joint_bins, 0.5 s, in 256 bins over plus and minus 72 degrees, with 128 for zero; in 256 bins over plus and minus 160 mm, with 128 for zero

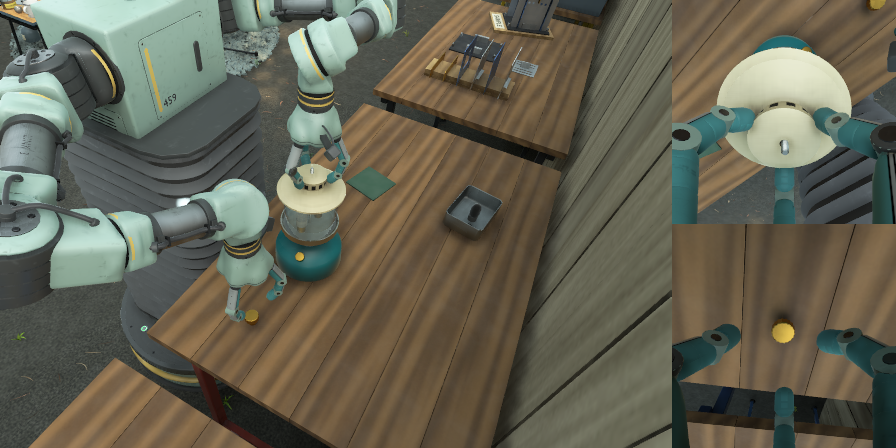R joints 99 48 -117 124 -120 83 -107, 403 -227 92, 0 0 -100, 93 -37 0, 67, tips 0 -48 147, 33 19 147, -33 20 147. L joints 101 11 -87 104 -115 113 -46, 415 -22 253, 0 0 -100, -21 -98 0, 54, tips 0 35 147, 30 -17 146, -31 -18 146. Torso joints 336. Base. Camera 707 -574 790, -26 63 -73, 88 46 7

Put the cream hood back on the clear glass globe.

124 127 127 126 124 125 130 75 128 138 128 123 125 127 134 125 127 128 128 128 128 128 128 128 71 128 128 128 128 128 128 128 128 128 128 128 128 128
